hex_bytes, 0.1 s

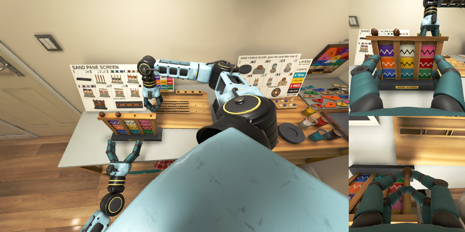R -110 493 395, 0 98 -21, 100 0 2, 15, tips 18 -15 131, 19 17 131, -19 5 131, -19 -6 131. L -223 511 197, 1 -9 100, 100 0 -1, 110, tips 19 63 131, 19 -63 131, -19 -63 131, -19 63 131. Base. Head -49 55. Camera 660, 0 82 57, 100 0 0

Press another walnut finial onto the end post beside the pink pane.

718778737821815893FED80080080080080080080080080080080080080080080080080080004D800800800800800800800800800800800800800800800800800
